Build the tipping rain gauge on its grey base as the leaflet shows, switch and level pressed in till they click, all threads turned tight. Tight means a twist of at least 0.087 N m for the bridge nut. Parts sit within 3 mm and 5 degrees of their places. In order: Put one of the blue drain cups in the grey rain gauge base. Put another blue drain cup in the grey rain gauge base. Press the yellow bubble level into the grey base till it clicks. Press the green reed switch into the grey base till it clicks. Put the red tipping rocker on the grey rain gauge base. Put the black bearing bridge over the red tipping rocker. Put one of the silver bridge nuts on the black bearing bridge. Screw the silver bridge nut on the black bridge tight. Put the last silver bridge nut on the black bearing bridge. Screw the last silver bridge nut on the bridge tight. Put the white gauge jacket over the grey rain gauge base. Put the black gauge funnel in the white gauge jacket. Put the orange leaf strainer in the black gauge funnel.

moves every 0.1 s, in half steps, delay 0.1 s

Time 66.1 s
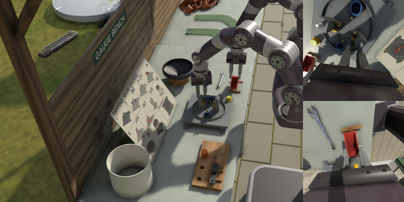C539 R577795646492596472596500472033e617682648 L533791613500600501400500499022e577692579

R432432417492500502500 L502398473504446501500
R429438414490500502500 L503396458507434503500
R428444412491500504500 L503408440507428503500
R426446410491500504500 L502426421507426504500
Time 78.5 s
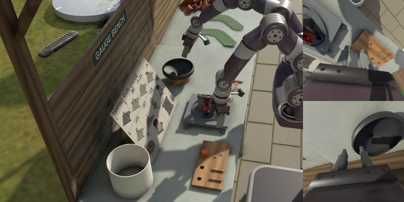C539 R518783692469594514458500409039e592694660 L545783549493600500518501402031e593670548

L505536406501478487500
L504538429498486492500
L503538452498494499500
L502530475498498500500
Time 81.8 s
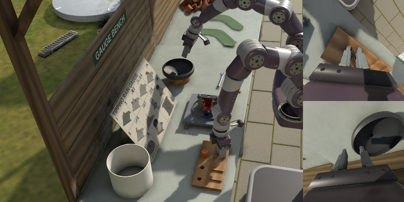C539 R518783692469594514458500409039e592694660 L546807530500600500521500402020e573686535

L500484500500488500500
L500492498500478500500
L500504498500480502500
L500512500500486502500
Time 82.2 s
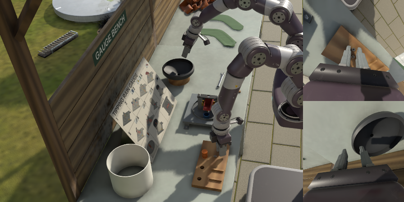C539 R518783692469594514458500409039e592694660 L545805530500600500529500404020e575684535

L502514500
L502512500500498500500
hold
hold
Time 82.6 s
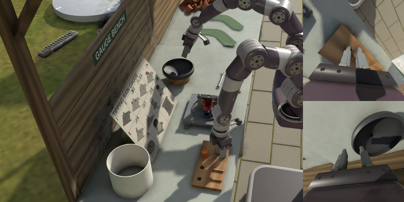C539 R518783692469594514458500409039e592694660 L545808529500600500535500406020e573686535

hold
hold
hold
L502500500500500500480
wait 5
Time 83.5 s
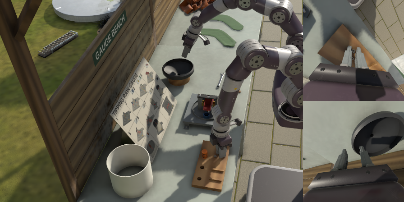C539 R518783692469594514458500409039e592694660 L545808529500600500535500406009e573686535

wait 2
L502492501
L502478501500496500500
L502458516501486504500
L502440543500470510500
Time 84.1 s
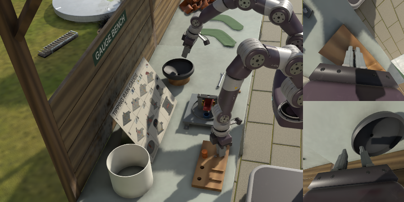C539 R518783692469594514458500409039e592694660 L545806530500600500536500407009e574685535

L502432569502454518500
L500432588508440527500
L500438597515432529500
L501444600522430526500
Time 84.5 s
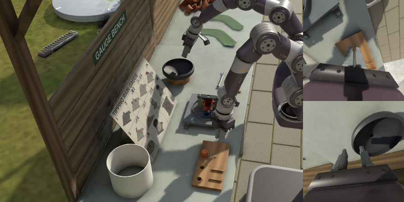C539 R518783692469594514458500409039e592694660 L545792543486599500563508423009e587675544

L503450602528428514500
L506454605528426498500
L511458608523428482500
R502498500 L515460609514430472500
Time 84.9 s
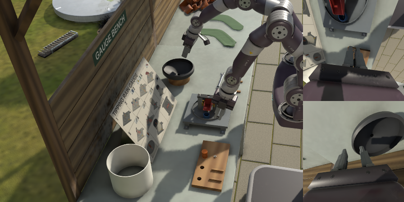C539 R518783692469594514458500409039e592694660 L546781564475597504592525469009e599669551

L517466607505436468500
L515476599500444471500
L512490586497460478500
L508506570497478486500
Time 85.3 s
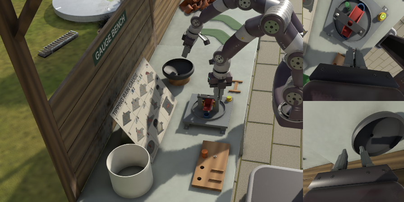C539 R518783692469594514458500409039e592694660 L549774587494600501598506516009e596670560

L506518546
L505520519501498498500
L501516504
L501508498500500500500
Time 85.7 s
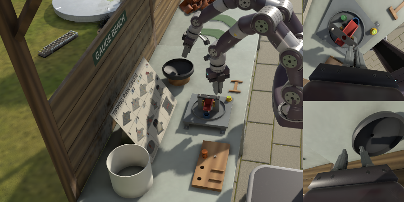C539 R518783692469594514458500409039e592694660 L550777598500600499597500526009e592673567

L501502498
hold
hold
hold
hold
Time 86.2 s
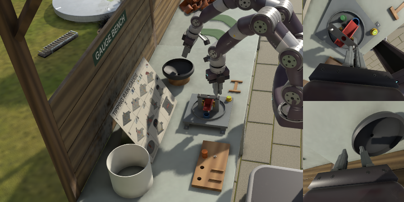C539 R518783692469594514458500409039e592694660 L550778598500600499597500526009e591674568

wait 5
L502506500502500501500
L500514500
L500516500
L502514500502500500500
L501512498
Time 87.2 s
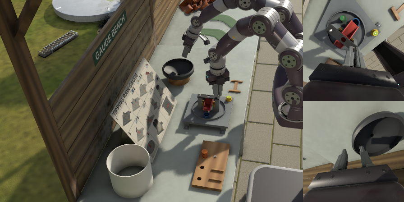C539 R518783692469594514458500409039e592694660 L550781598500600500597500526009e590675569

L501510498
hold
hold
L502500500500548500500
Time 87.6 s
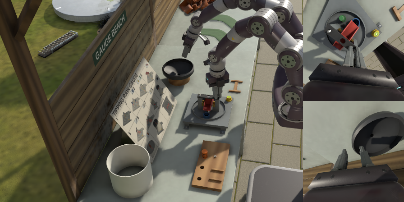C539 R518783692469594514458500409039e592694660 L550783598500600500597500526009e589676569

L502500500500596500500
L502500500500614500500
L502500500500616500500
L500500500500616500500
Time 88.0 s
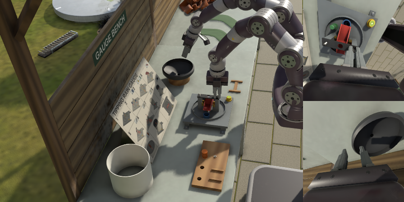C539 R518783692469594514458500409039e592694660 L550783598500600500595500470009e589676569

L500500500500616500500
L500500500500616500500
L500500500500616500500
L502500500500618500500
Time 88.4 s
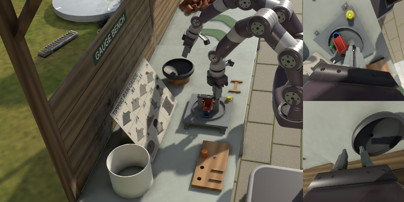C539 R519783692469594514458500409039e592694660 L550783598500600500539500408009e589676569

L502500501500618500500
L502500501500616500500
L502500501500616500500
L502500501500616500500
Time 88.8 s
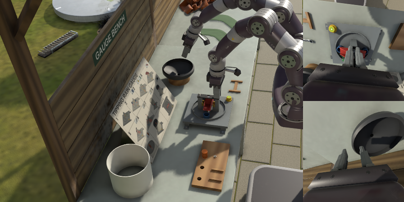C539 R518783692469594514458500409039e592694660 L550783598500600500454500411009e589676569

L502500501500616500500
L502498501500616500500
L502498501500616500500
L502498501500616500500
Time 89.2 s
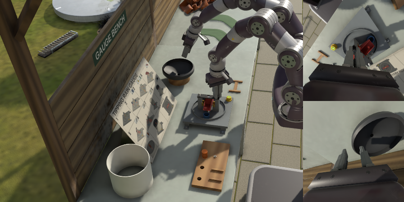C539 R518783692469594514458500409039e592694660 L550783598500600500402500478009e589676569

L502498501500618500500
L502498500500618500500
L504498499502616500500
L504498499502616500500
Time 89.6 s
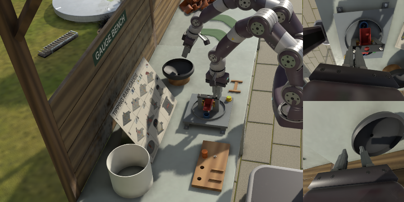C539 R518783692469594514458500409039e592694660 L550783598500600500421500561009e589676569

L504498499500616500500
L502498500500616500500
L502498500500608500500
L502498500500568500500
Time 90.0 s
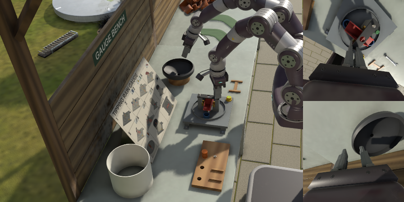C539 R518783692469594514458500409039e592694660 L550783598500600500495500600009e589676569

L502498500500526500500
hold
hold
L502498500502450500510
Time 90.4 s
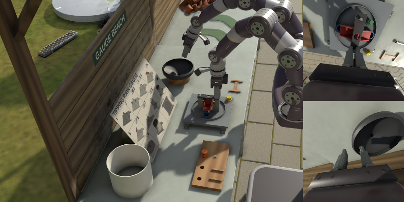C539 R518783692469594514458500409039e592694660 L550783598500600500526500597009e589676569

L502498501502400500508
L502498500500380500500
L502498500500380500500
L502500500500380500500
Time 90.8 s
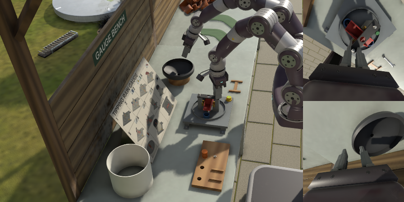C539 R519783692469594514458500409039e592694660 L550783598500600501468500595017e589676569

L501500498500380500500
L501498498500380500500
L501498498500380500500
L501498498500382500500
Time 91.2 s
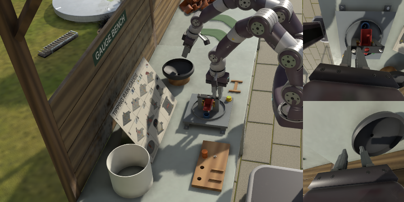C539 R518783692469594514458500409039e592694660 L550783598500600501406500534017e589676569

L501498498500382500500
L501498498500380500500
L502498500500380500500
L502498500500380500500
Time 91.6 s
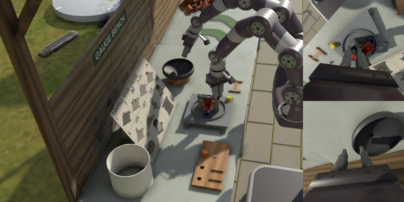C539 R518783692469594514458500409039e592694660 L550783598500600501415500448017e589676569

L501500498500380500500
L501500498500380500500
L502498500500380500500
L502498500500380500500
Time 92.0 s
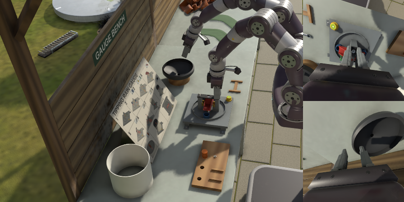C539 R518783692469594514458500409039e592694660 L550783598500600500487500401017e589676569

L501498498500382502500
L501498498500382502500
L502498500502380500500
L502498500502380500500
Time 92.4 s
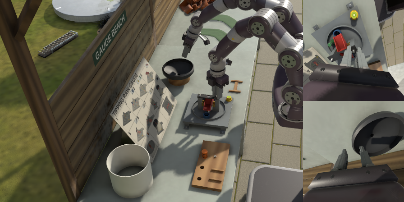C539 R518783692469594514458500409039e592694660 L550783598500600500569500428017e589676569

L501500498500380500500
L501498498500380500500
L501498498500388500500
L502498500500430502500
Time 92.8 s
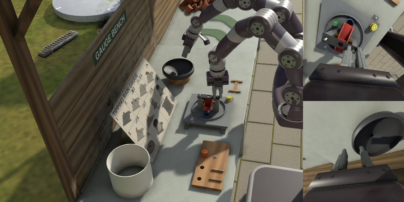C539 R518783692469594514458500409039e592694660 L550783598500600501600500509017e589676569

hold
L501498498500496500500
hold
hold
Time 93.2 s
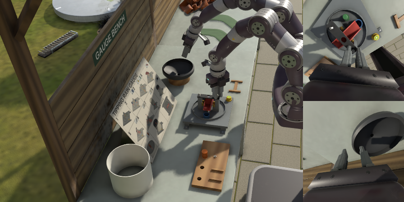C539 R519783692469594514458500409039e592694660 L550783598500600501592500540017e589676569

L502500500500552500483
L502500500500600500500
L502498500500618500500
L502498500500620500500
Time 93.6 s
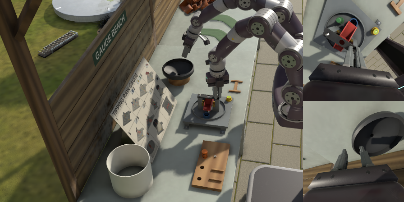C539 R518783692469594514458500409039e592694660 L550783598500600500600500505009e589676569

L502498500500620500500
L502498500500620500500
L502498500500620500500
L502498500500620500500
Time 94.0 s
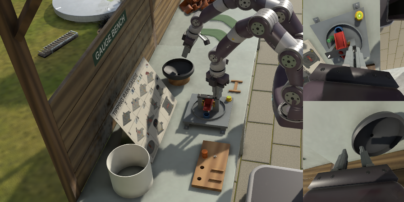C539 R518783692469594514458500409039e592694660 L550783598500600500566500425009e589676569

L502498500500620500500
L502498500500620500500
L502498500500620500500
L502498500500620500500
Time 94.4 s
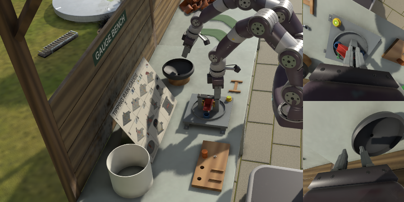C539 R518783692469594514458500409039e592694660 L550783598500600501482500402009e589676569

L502498500500618500500
L502498500500618500500
L502498500500620500500
L502498500500620500500
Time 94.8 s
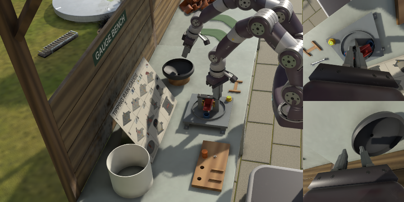C539 R518783692469594514458500409039e592694660 L550783598500600501418500442009e589676569

L502498500500620500500
L502498501500620500500
L502498501500620500500
L502498501500620500500
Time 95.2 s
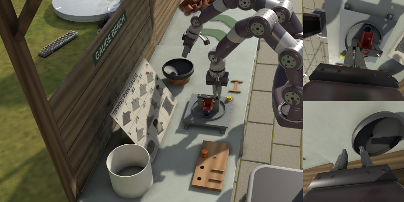C539 R518783692469594514458500409039e592694660 L550783598500600500408500539009e589676569

L502498500500620500500
L502500500502620500500
L502500500502620500500
L502500500500610500500
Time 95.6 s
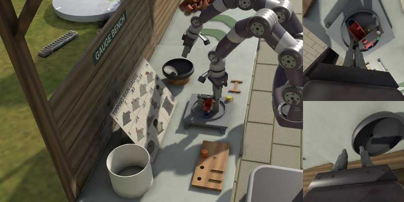C539 R518783692469594514458500409039e592694660 L550784598500600500473500596009e589676569

L502498500500570500500
hold
hold
hold
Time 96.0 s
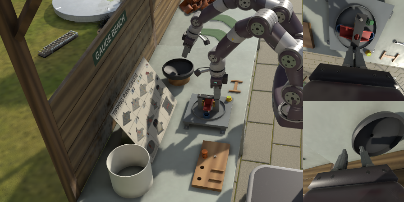C539 R518783692469594514458500409039e592694660 L550784598500600500526500597009e589676569

L504498499500450502510
L504498499500400502508
L502498500500382500500
L502500500502382500500
